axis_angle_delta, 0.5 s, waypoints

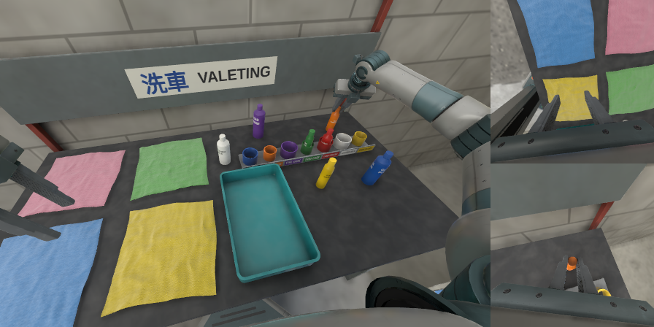R 763 -568 119, 46 -18 -87, -36 -93 0, 21. L 373 309 228, 0 -14 -99, 100 1 0, 61. Base. Head -12 48. Camera 132 -17 574, 65 -14 -74, -21 -98 0

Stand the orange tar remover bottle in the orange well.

right position: -0.3 0.8 5.1; rotation: 0.99 -0.14 0.00 0.2; gripper: 1.5
base: 0.0 0.0 0.0
